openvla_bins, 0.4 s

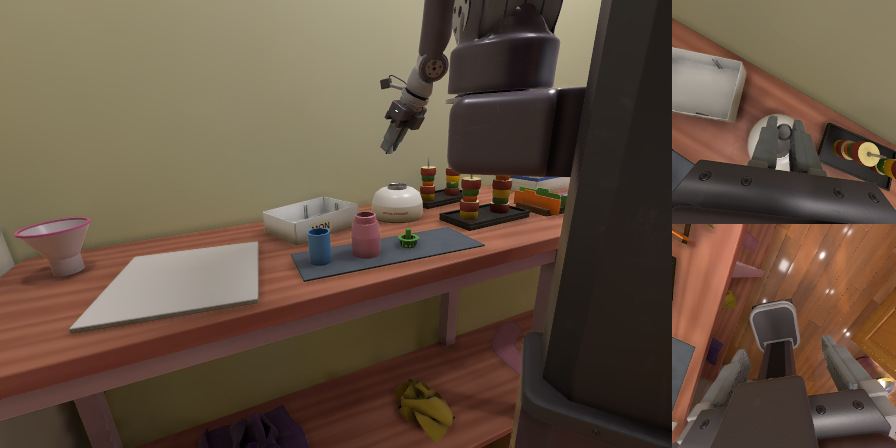R 624 -173 524, 5 95 31, 87 11 -48, 94. L 147 -215 885, -33 68 66, 74 -25 62, 19. Base. Camera 1141, -5 -95 -31

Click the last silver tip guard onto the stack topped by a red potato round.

128 128 128 128 128 128 255 199 119 159 129 156 138 1 128 128 128
